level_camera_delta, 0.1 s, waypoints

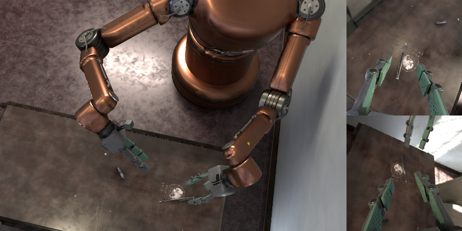R -67 1194 337, 63 68 -38, 13 -57 -81, 50. L 116 1256 243, -57 82 -8, -13 0 99, 60. Camera 1394, 3 92 40, 100 -4 0

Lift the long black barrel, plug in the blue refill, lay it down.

done
